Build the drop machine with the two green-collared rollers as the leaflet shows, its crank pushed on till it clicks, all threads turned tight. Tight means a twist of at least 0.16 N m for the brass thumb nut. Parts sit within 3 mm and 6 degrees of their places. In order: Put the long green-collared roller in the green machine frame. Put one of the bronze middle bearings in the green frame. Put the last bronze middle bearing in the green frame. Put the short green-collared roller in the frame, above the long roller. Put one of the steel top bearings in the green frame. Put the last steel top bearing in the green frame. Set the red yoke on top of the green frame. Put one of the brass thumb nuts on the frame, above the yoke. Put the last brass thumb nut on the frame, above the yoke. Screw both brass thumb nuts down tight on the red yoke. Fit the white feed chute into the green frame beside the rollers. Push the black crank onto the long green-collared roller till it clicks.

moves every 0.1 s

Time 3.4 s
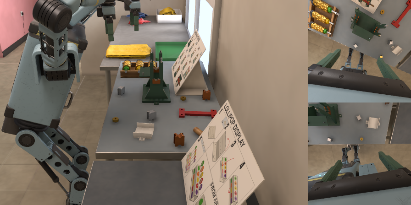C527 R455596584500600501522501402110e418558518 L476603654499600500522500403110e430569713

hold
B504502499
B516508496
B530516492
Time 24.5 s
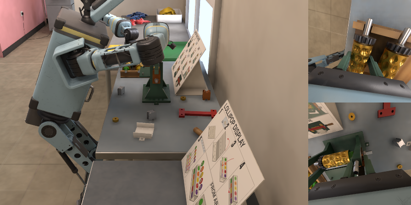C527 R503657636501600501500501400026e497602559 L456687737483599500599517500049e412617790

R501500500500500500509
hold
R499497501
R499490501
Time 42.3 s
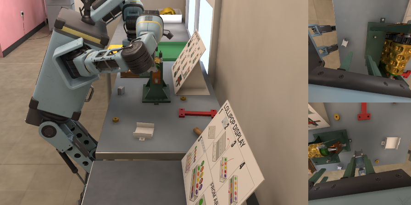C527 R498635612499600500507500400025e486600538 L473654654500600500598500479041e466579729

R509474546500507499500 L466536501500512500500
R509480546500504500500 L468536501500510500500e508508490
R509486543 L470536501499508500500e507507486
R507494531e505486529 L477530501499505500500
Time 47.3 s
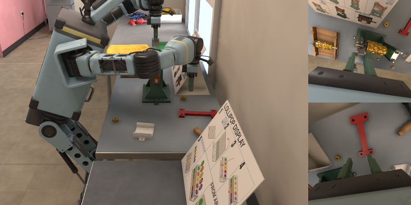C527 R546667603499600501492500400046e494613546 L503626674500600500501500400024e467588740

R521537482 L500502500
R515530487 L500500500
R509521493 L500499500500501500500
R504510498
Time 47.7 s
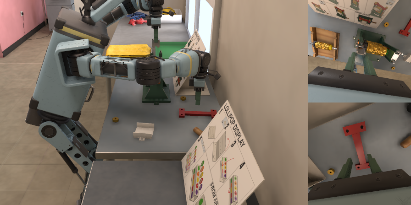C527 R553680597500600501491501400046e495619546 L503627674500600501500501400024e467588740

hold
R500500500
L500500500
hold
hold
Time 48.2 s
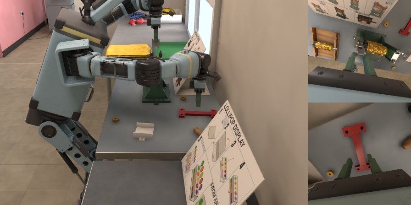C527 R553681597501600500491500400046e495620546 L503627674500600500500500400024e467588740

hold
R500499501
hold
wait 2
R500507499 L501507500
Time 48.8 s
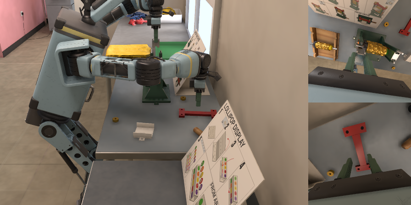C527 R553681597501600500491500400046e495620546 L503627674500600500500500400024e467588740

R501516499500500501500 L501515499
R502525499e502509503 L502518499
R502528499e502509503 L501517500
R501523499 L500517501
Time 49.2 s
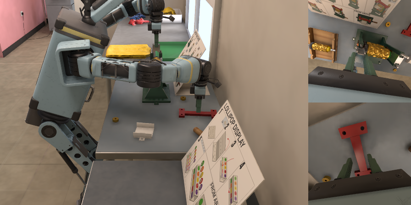C527 R554691597499600500491500400046e496624547 L504634674500600501500501400024e468592741

R500515500501500500473 L500517500e502506502
R499509500 L500519500e502505501
R500504500 L500518500
L500514500
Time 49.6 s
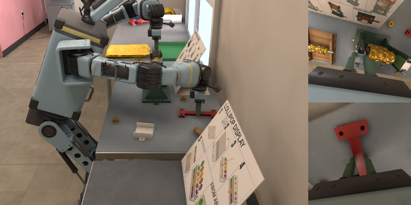C527 R554695597499600501491501400028e496625548 L504642674500600501500501400024e469595743

L500509500
hold
hold
R500492501500501499500 L500501500500500500510
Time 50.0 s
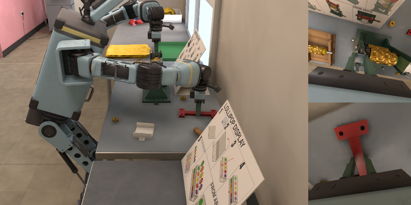C527 R554695597499600501491501400028e496625548 L504645674500600500500500400024e469596743

R499480502500504499500 L500500500
R496464508500511500500
R491454516500517500500 L499497500
R486453524500521500500 L499490501
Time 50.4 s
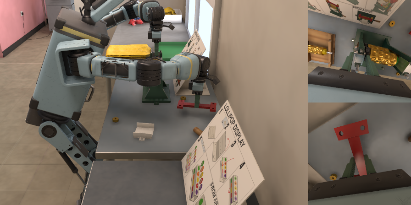C527 R552682600500600501476501403028e496620547 L504644674500600500500500400034e469596743

R483458528499525500500 L500483501
R481462530499527500500 L502476502
R481462531500528500500 L505471506500500501508
R482461531500529500500e502477514 L514471516
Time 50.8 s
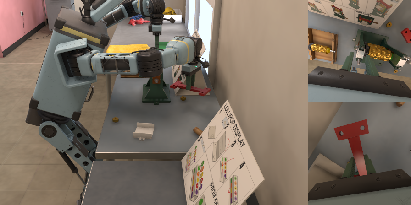C527 R544665613500600501439500421028e497611551 L505634675500600500500500400035e468592742

R483461530500530499500e502475516 L523474526500500500500
R482460529500530499500e502477516 L529481533
R482459528500529500500e500477517 L532487535e496496504
R481459527500528500500e499475519 L533491536e495492502
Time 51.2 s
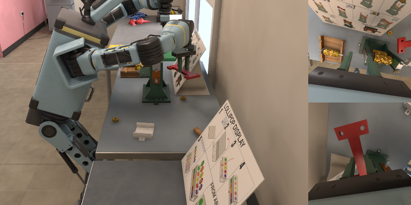C527 R536648626500600501410500455028e497601559 L517625689499600500500500400042e466590744

R479463527500527500500e498476519 L533494536e498496499
R476466531500525499500e497477520 L532496535e502500496
R473472533500522500500e497479522 L530499533
R471478536500515500500e497481524 L523500525
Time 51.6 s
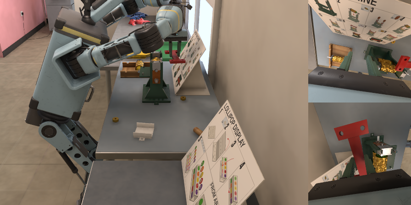C527 R525634639500600500400500492028e496591568 L531623705499600500500500400042e467590742

R470484537500509500500e497484525 L515501516
R468488538e498488527 L507501507
R468492538500501500500e498490529
R471496535e497491527
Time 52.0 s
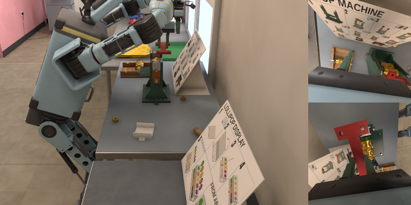C527 R511629655500600500400500501028e494585580 L535624709500600500500500400042e468590741

R476501529
R486504518
R494505507
R498503501
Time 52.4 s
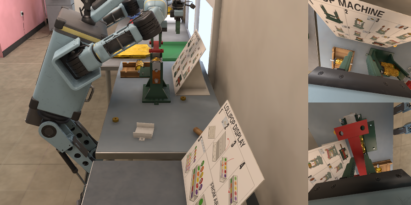C527 R503631664500600500400500501028e494584587 L534624709500600500500500400042e468590741

R500500500
hold
hold
hold
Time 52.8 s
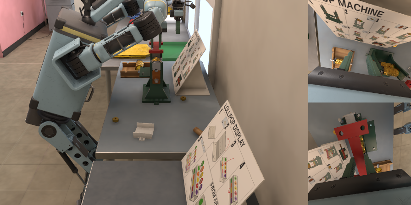C527 R503632664500600500400500501028e494584587 L534624709500600500500500400042e468590741

L500500500
R500499495
R500500489501500500500
R500501484
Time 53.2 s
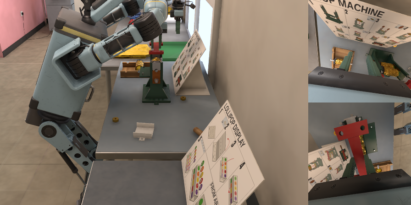C527 R503632661500600501400500501028e494585585 L535624709500600500500500400042e468590741

R499501482502500500500
R499502485
R499504492
R500505498
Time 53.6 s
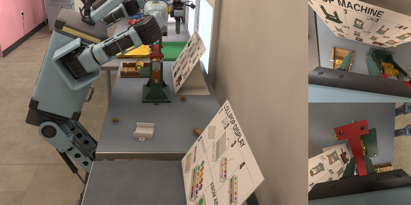C527 R503634655500600502400500501028e495586578 L535624709500600500500500400042e468590741

R500504500
R500503500
R500504500
R500506500
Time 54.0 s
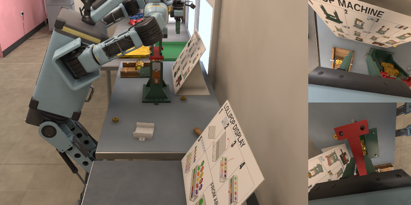C527 R503637656500600502400500501028e496588578 L535624709500600500500500400042e468590741

R500507500
R499507500
R499506500
R500503500
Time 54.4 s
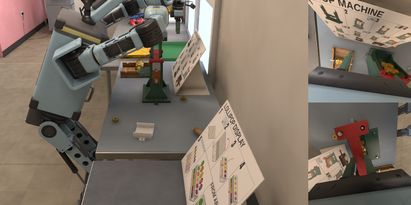C527 R503640656500600502400500501028e496589577 L535624709500600500500500400042e468590741

hold
hold
hold
R500502500500500500512
hold
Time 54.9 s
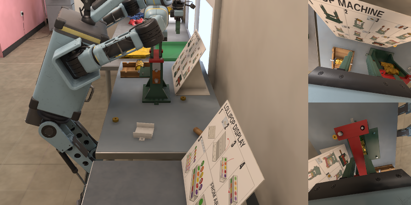C527 R503641656500600502400500501035e496590577 L534624709500600500500500400042e468590741

R500500500
R500497500
R500491500
R501484500e495490500
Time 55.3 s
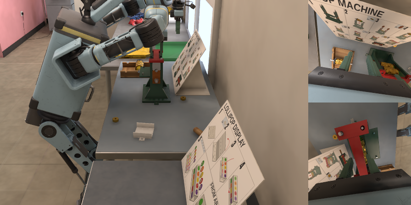C527 R503639656500600502400500501040e496589577 L534624709500600500500500400042e468590741

R506479497
R512480494500500500506
R523489489
R533503484
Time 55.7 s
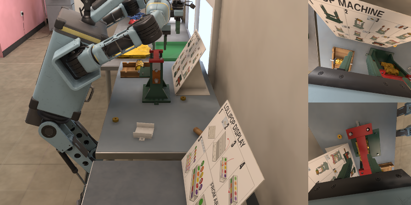C527 R509632653500600503400500501046e495586576 L534624709500600500500500400042e468590741

R536518482500497500500
R534528482499492500500
R529535483499488500500
R525539484499485499500
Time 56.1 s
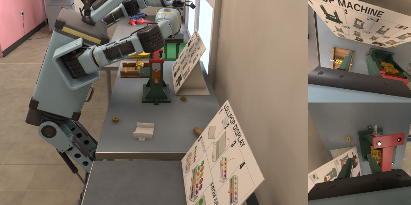C527 R524643646499600502401499490046e498595572 L535624709500600500500500400042e468591741

R522541484500484499500e506521491
R520542484499483500500e504520490
R518543485499483500500
R516545486499483500500
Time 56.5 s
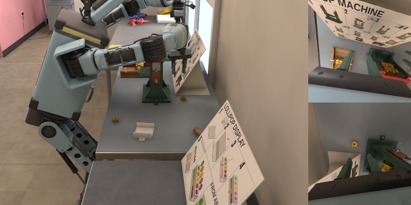C527 R533662639499600500406500465046e501605569 L534624709500600500500500400042e468591741

R514543488500486499500
R512542488500489499500
R508532492500494500500
R504521496
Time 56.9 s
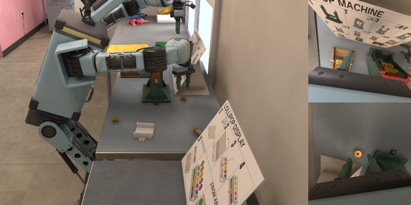C527 R538679634500600500414500450046e502615566 L535624709500600500500500400042e468591741

R501510499
hold
hold
hold
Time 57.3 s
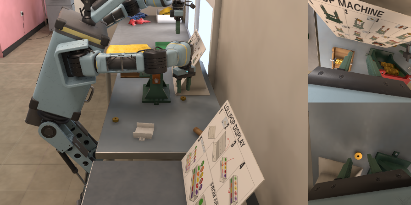C527 R539682634500600500414500450046e502616566 L534624709500600500500500400042e468591741

R501506504
R501514507
R501523508
R502527506
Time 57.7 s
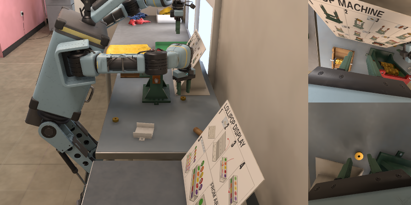C527 R539688636500600500414500450046e503619569 L534624709500600500500500400042e468591741

R501523503e501507506
R500515500500500499476e500503502
R500508500
hold
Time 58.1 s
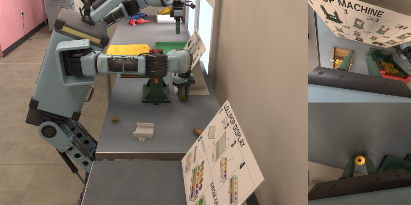C527 R539695637501600500414501450030e503622570 L534624709500600501500501400042e468590741

R500503500
hold
hold
R500492500500498501490
R499480501500495501500
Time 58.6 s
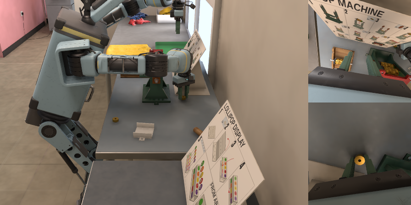C527 R539692637500600500415500448029e503622570 L535624709500600500500500400042e468591741

R496467504500490500500
R490461506500485500500
R485457510500480500500
R483454514500476500500
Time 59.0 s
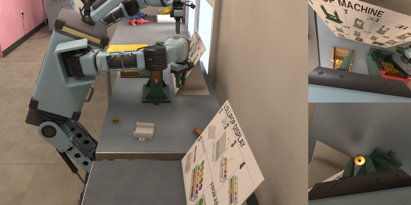C527 R534675640501600501431501428029e502614570 L534624709500600500500500400042e468590741

R483452515500472501500
R484451514500470501500
R487451514500470500500e497477511
R488452517499469500500e497477515
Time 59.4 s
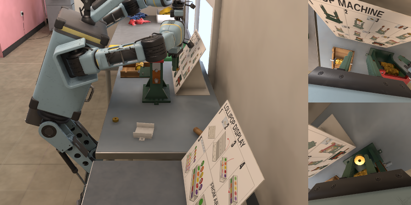C527 R528653647501600501470501405029e501604573 L534624709500600500500500400042e468590741

R485456522499469500500e496478520
R480462527500469501500
R475468532500470500500
R471475535500472500500
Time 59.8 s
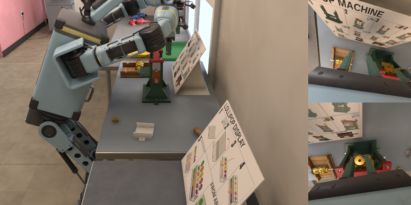C527 R518637659501600501516501401029e499596583 L535624709500600501500501400042e468590741

R468481536500474500500
R467485537500476500500
R469490534500482500500
R473496529500488500500
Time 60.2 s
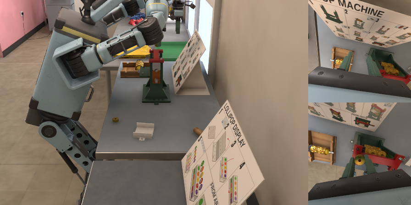C527 R503631674501600501546500411029e497593597 L534624709500600500500500400042e468590741

R483502518500493500500
R492506508
R498505502e499498501
hold
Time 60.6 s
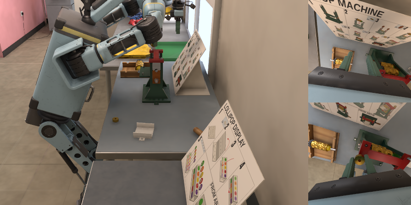C527 R500633678500600500550500413029e496592602 L535624709500600500500500400042e468590741

hold
R496499496501501501500
R492500493502501501500
R494502494
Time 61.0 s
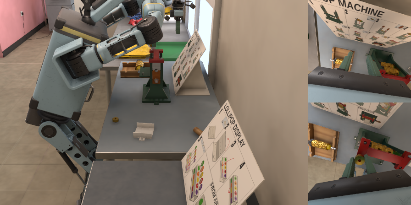C527 R498633676500600502549502413029e496592599 L534624709500600500500500400042e468590741

R497504497
R499504499
R500504500
R500505500
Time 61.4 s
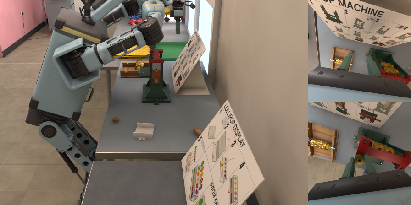C527 R497635675499600502549502413029e497593598 L534624709500600500500500400042e468590741

R500505500
hold
hold
R501501500500500500510
R501500500501500500509
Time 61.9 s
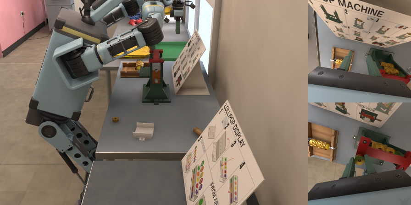C527 R497636675499600502549502413032e497594598 L534624709500600500500500400042e468590741

hold
R500497500
R499490500
R499482499500500500507
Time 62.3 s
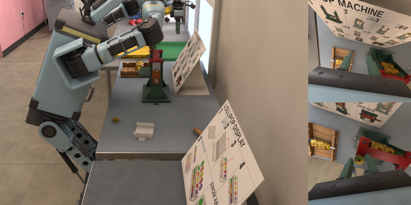C527 R497634675499600503549503413039e497593598 L535624709500600500500500400042e468590741

R499477490499502500500
R498475478499504500500
R498480464500506500500
R498489452500507500500e496488453
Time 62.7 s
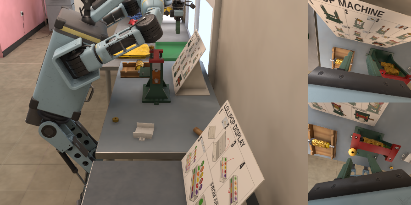C527 R497624666500600502544502410046e496589590 L534624709500600500500500400042e468590741

R498498447500508500500e492487448
R497505448499509501500e492496448
R497512449499509501500e494508449
R497516451499509500500e493512451
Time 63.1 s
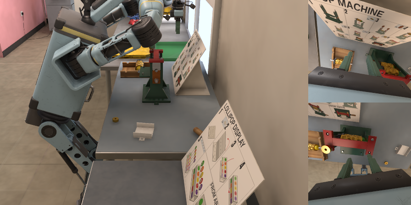C527 R496626643500600502532502405046e493587566 L534624709500600500500500400042e468590741

R498521452499510500500e491515453
R498525454499510500500e488516455
R498528456499510501500e487520457
R498530457499509501500e485521460
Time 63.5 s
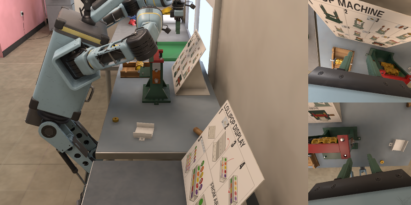C527 R496637622500600501518501402046e489595546 L534624709500600500500500400042e468591741

R498532459499509500500e483522462
R498534460500508500500e480523464
R498536461500507500500
R498537462499507500500
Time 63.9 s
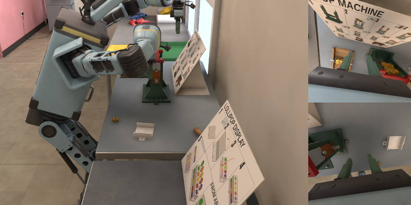C527 R495652604500600501505501400046e480605529 L534624709500600500500500400042e468590741

R498537464499505500500
R498537465
R498537466
R498536467
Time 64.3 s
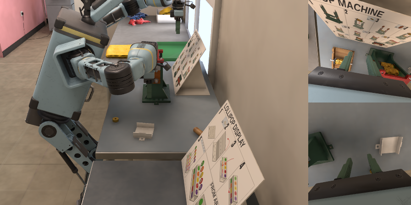C527 R495668589500600500501500400046e468616516 L534624709500600500500500400042e468590741

R499528475
R499518484
R499508493
R500502498
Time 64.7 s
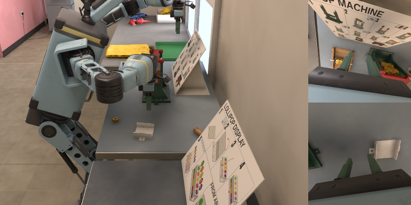C527 R494677581500600500501500400046e461621511 L534624709500600500500500400042e468590741

hold
hold
B499500500
B492502500
B478504499
